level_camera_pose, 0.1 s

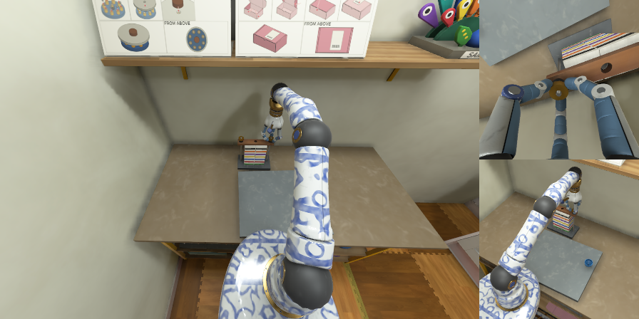R 168 567 649, 1 100 0, -61 0 79, 23, tips 0 -20 146, 19 8 146, -14 12 146. Base. Camera 776, 0 75 66, 100 0 0
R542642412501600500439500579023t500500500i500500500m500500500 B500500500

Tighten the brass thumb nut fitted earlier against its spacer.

R542642412500600500484500599008t500514494i481494491m513487491
